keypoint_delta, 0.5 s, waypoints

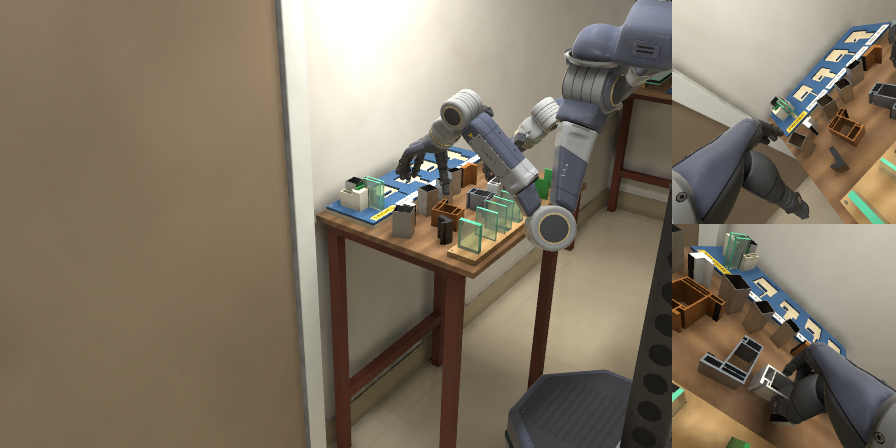R 408 827 1789, 0 100 0, -80 0 60, 14, tips 15 26 124, 16 65 125, 6 43 72, -10 40 63, -21 39 57. L 190 702 1533, 1 100 0, 57 0 -82, 96, tips 15 12 123, 21 -106 124, 4 -106 125, -13 -107 122, -28 -104 102. Base. Camera 880, -2 46 89, 100 3 0

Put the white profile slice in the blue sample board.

R438434536493499499514500484t502518495i502483495m500500495r500501495l501501497 L500500500 B500500500
